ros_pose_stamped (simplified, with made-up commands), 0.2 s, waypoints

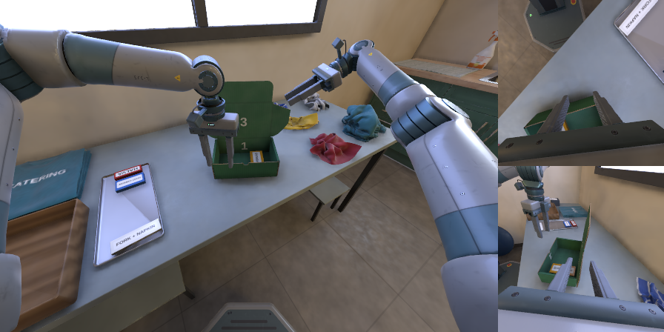R 784 -158 256, -7 84 -53, 100 8 -1, 43. L 546 95 140, 0 0 -100, 12 99 0, 60. Base. Head 0 43. Camera 140 -1 506, 73 0 -68, 0 -100 0
right_pose: {position: {x: 0.7839, y: -0.1579, z: 0.2561}, orientation: {x: -0.594, y: -0.642, z: -0.327, w: 0.357}}
right_gripper: {position: 0.0431}
left_pose: {position: {x: 0.5465, y: 0.0949, z: 0.1400}, orientation: {x: -0.060, y: -0.998, z: -0.002, w: 0.001}}
left_gripper: {position: 0.0599}
base: {forward: 0.0000, left: 0.0000, turn_left: 0.000}
head: {pan: 0.001, tilt: 0.749}

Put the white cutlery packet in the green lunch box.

right_pose: {position: {x: 0.7837, y: -0.1575, z: 0.2563}, orientation: {x: -0.595, y: -0.642, z: -0.327, w: 0.357}}
left_pose: {position: {x: 0.4817, y: 0.1509, z: 0.1420}, orientation: {x: -0.099, y: -0.995, z: -0.006, w: 0.014}}
left_gripper: {position: 0.0584}
base: {forward: -0.0001, left: 0.0000, turn_left: 0.000}
